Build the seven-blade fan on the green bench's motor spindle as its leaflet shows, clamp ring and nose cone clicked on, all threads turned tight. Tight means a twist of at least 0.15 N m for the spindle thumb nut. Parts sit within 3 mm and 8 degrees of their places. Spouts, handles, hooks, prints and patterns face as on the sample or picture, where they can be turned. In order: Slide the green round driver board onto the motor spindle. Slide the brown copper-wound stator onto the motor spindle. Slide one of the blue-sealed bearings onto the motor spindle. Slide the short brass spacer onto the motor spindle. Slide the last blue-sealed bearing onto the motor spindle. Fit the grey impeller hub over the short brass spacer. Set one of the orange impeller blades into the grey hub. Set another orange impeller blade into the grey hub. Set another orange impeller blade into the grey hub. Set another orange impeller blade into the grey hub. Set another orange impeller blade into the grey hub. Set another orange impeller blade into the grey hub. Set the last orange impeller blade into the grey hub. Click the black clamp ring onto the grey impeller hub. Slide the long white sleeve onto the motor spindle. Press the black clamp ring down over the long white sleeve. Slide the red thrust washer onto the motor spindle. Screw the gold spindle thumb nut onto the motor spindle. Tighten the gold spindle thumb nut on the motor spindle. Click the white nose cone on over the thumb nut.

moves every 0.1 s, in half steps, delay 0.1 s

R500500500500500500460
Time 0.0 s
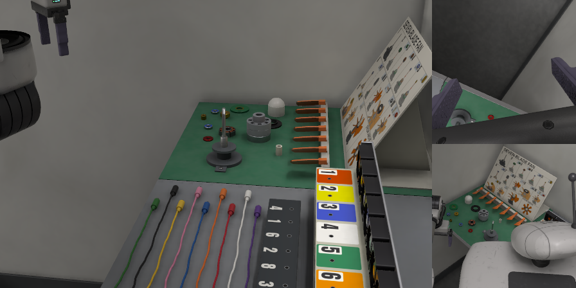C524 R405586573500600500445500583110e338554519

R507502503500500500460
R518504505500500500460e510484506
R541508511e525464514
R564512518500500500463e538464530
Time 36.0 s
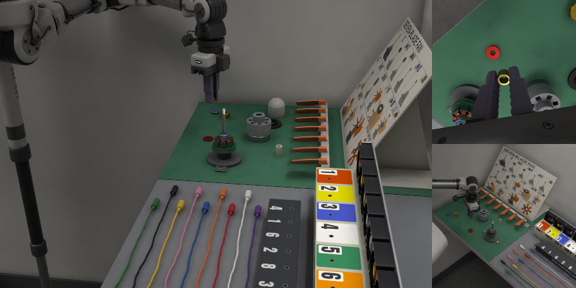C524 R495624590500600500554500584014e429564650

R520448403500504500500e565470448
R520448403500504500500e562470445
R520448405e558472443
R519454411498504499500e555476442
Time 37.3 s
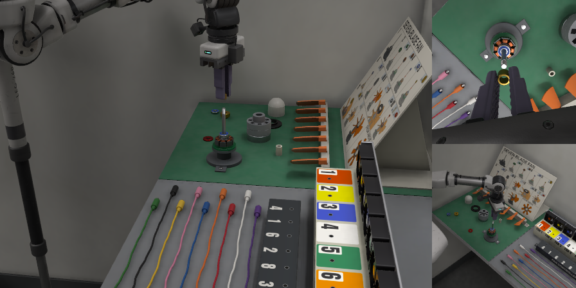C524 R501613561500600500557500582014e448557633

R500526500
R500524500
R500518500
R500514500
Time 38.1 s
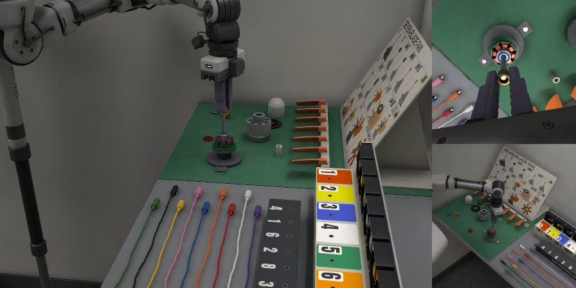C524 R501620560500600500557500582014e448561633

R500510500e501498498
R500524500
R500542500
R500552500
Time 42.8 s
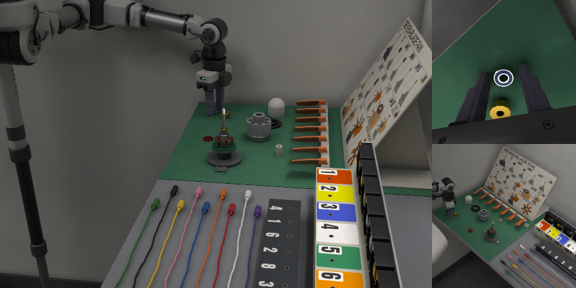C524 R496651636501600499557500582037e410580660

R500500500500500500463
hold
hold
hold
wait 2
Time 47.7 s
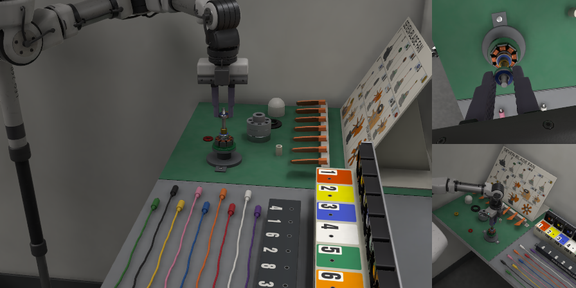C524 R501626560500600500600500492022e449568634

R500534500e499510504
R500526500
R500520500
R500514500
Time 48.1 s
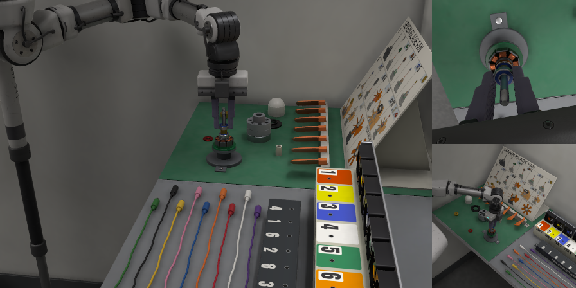C524 R501631560500600499600500492022e449569634

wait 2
R500506500
R500502500500500500510
R500500500
hold
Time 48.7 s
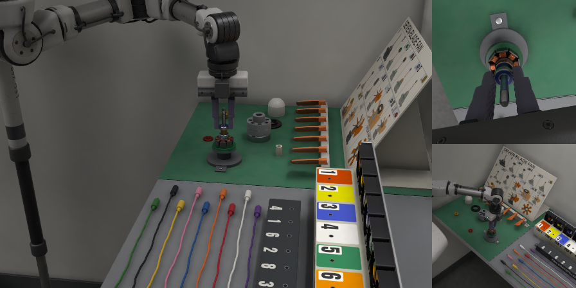C524 R501631560500600500600500492027e449569634

hold
R500498500
R500488500
R500472500
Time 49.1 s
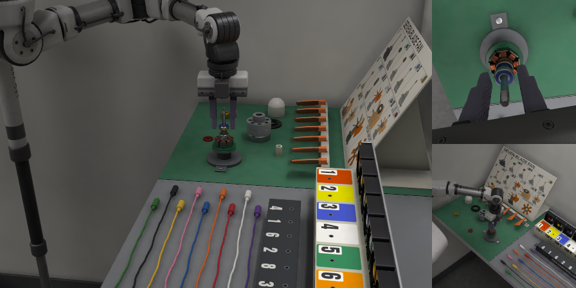C524 R501630560500600500600500492032e449569634

R502444501
R503422503499502502500e495458496
R515418521500510500500
R529434541500520500513
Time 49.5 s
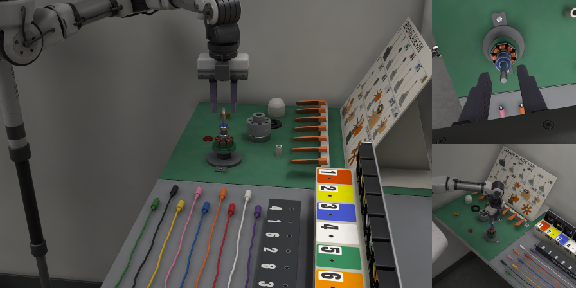C524 R502616562500600499599500489032e448562634

R545480562500530500500
R553526574500534500500
R556556577500536500500e494536515
R556562577500538500500e496534511
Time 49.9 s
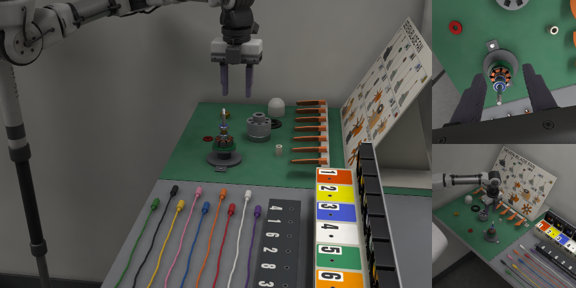C524 R512618575500600499595500467045e447566637

R554560577501538498500e496532509
R552562571501534498500
R541562554501526498500
R527562536500518500500
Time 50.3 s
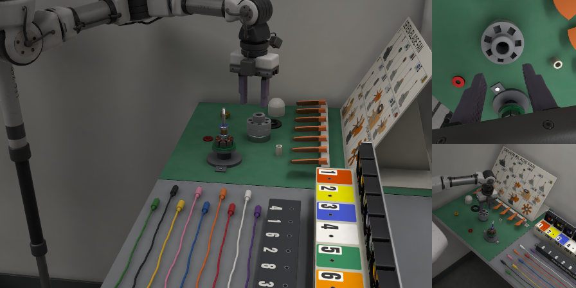C524 R522631589500600499584500446045e446574638

R512550518
R504536506
R500518500501500498500
hold
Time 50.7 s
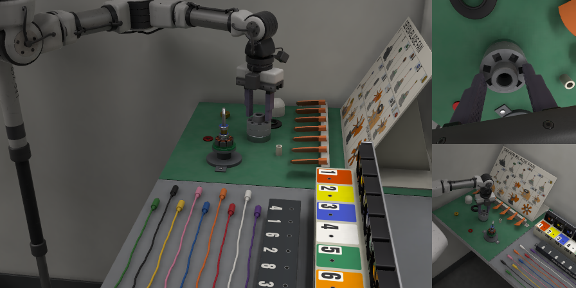C524 R524639591500600499582500443045e447578638

hold
R500500500500500500460
R501500498500500500460
R501500498500500500460
hold
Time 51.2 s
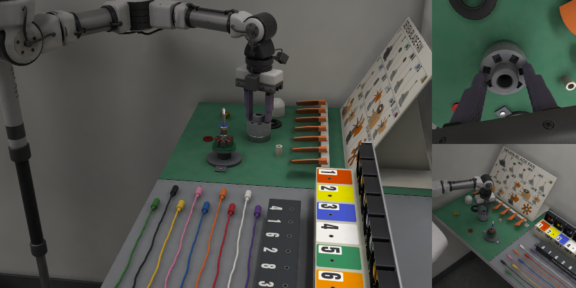C524 R524639591500600499582499443036e447578638

R500500500500500500464
hold
R499498502
R500486500e497486501
R499470497e497476501
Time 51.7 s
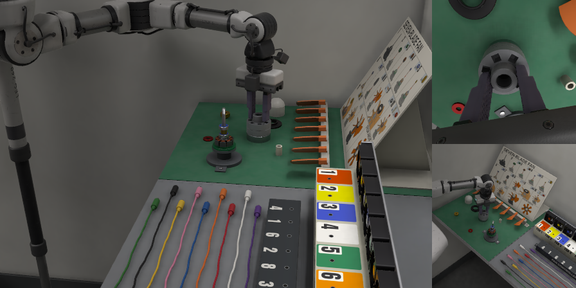C524 R524638591500600499582499443030e447578638

R492442488500502500500
R483420476500504500500
R469412458500508500500
R458414443502510501500e501454492
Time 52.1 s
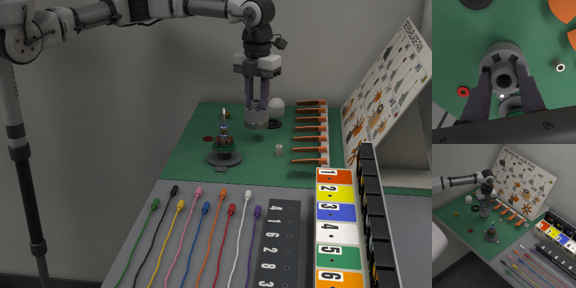C524 R521624587500600499581499441030e446571638

R449420431502512501500e499452491
R449424427500512500500e503456486
R447426426499512502500e503460486
R449430427499512502500e507462481
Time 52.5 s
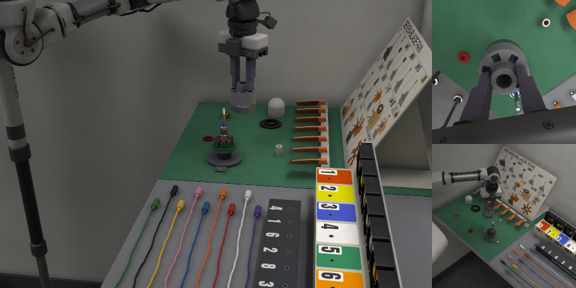C524 R510609573500600500575500434030e447562635

R450444429500512500500e510468478
R455466438500510500500e509480482
R470496461500508500500e509496488
R488516482e506506496
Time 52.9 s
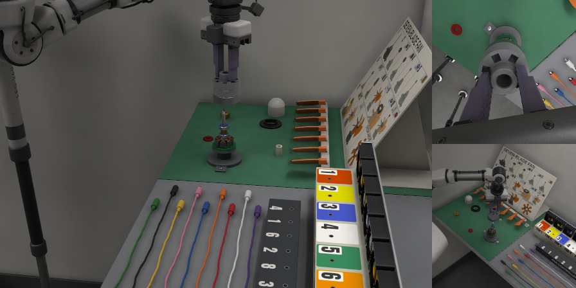C524 R502601561500600500570500429030e448557632

R497518497
hold
R500500500
hold
hold
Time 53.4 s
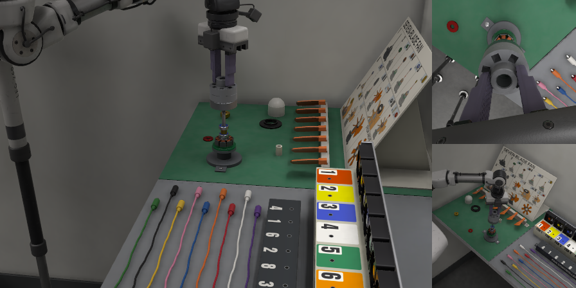C524 R501604560500600500570500429030e449558632

R500508500
R500520500
R502536501499498502500
R502548501
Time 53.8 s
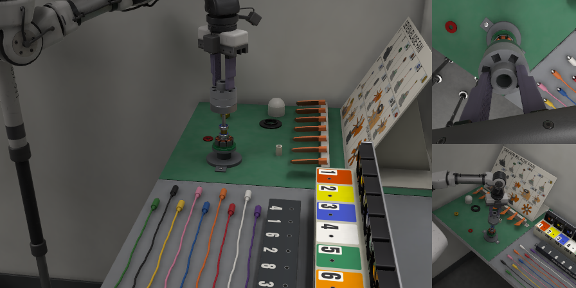C524 R501607560500600500570500429030e449561632

R499556502e499524508
R497556501e500522506
R498546499e500520504
R501538498e501518503
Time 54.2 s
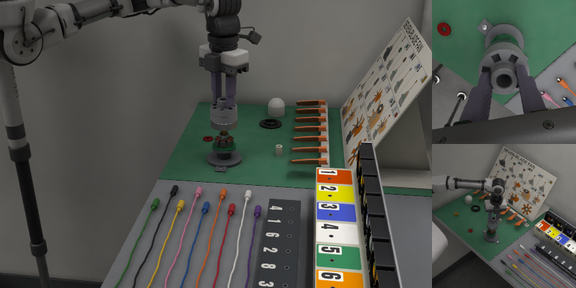C524 R501619560499600499571500429030e449566633

R500532500
R499530502
R499532502
R500536500
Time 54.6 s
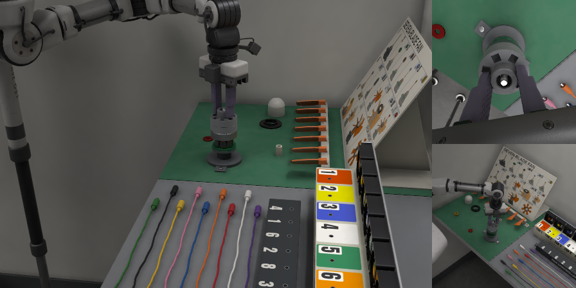C524 R501624560500600499571500429030e449569634

R500532500
R500526500
R500514500
hold
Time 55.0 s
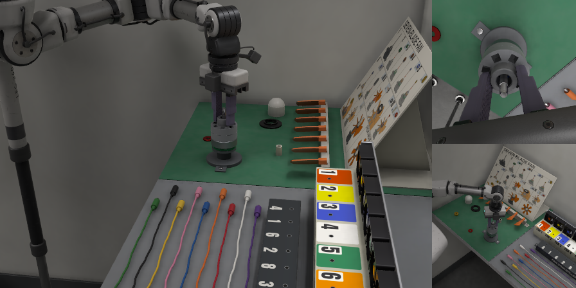C524 R501627560500600499571500429030e450571634

hold
R499506502
R499502502500500500513
R500500500
hold
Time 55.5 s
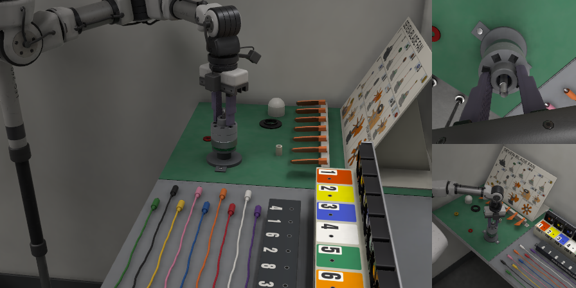C524 R501627560500600499571500429030e449571634

hold
hold
hold
hold
hold
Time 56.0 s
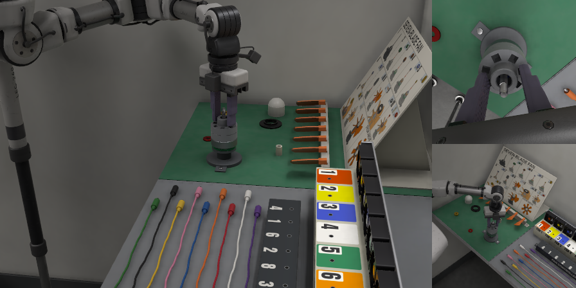C524 R501627560500600499571500429043e450571634

R500498500
R500486500
R500470500503502499500e498478499
R500442500507510494500e498458495
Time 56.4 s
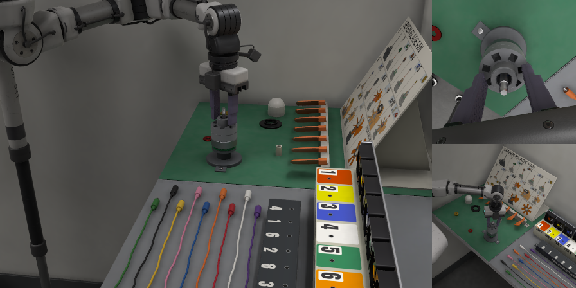C524 R501625560500600500570500429043e450569634

R500416500511520487500e494440493
R503398499515526482500e494434489
R509392499517528479500e492434486
R527394497515528478500e495438479
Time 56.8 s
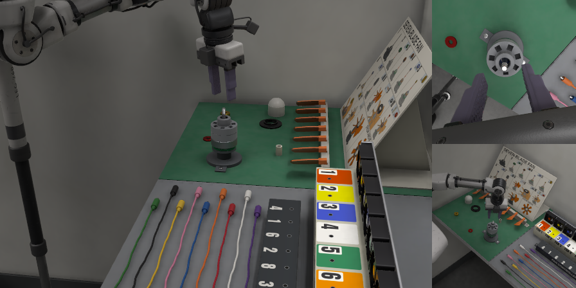C524 R502606560512599508558500419043e448557632

R549404495515528478483e499444474
R576432493513530477500e510462468
R596466490514530475500
R608502488512530475500
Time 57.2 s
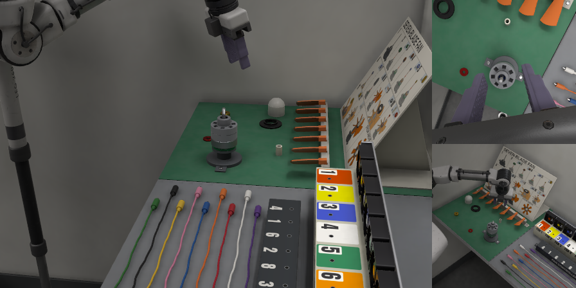C524 R516591559530595513540500408043e450549626

R608526486511528472500e526522478
R606544487507530471500e521534489
R601556489506530472500e517540496
R592568490504530472500e514550503
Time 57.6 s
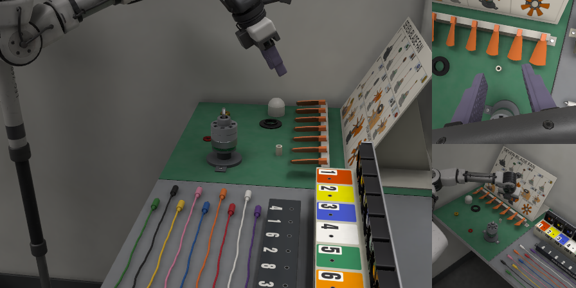C524 R537598556549586511520500402030e455555622

R583578491503528471500e512558507
R565582493501528475500e504560517
R550582493500526477500
R536584495500524478500
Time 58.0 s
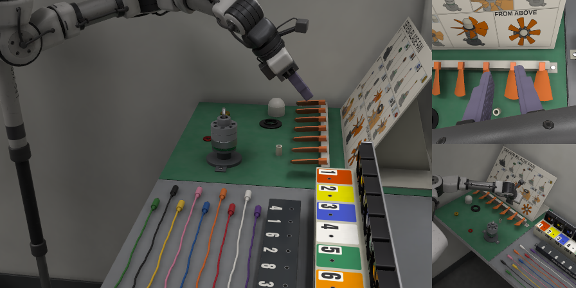C524 R551614555565576501501500400026e457566624

R527588496498522478500
R518588498498522478500
R509584499497522480500
R503564499497516486500
